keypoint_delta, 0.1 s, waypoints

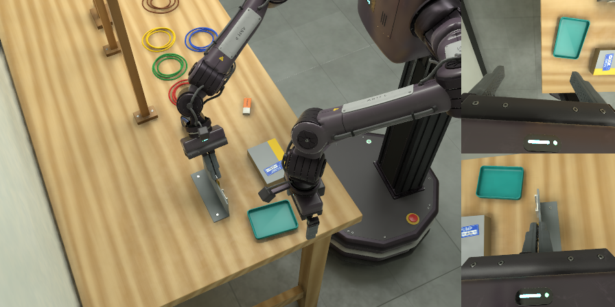R -113 1271 797, 26 79 -56, -91 0 -42, 2. L 96 1157 616, 0 100 0, -30 0 95, 110. Camera 1363, -5 83 56, 100 6 0

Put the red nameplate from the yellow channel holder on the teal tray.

R499499501496500498504500502 L499500501501501499501500499
